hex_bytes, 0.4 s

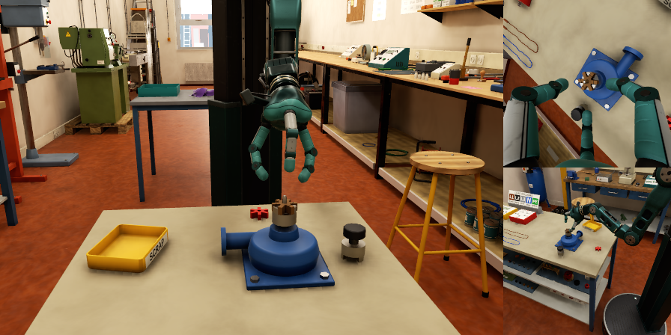R 61 230 752, -4 85 -53, -9 53 85, 67, tips 0 -42 152, 36 21 153, -36 21 153. Base. Camera 403, 0 29 96, 100 0 0

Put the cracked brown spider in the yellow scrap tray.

81379489C6117B0806A078008547FC7B57CC80184C7CC801800800800
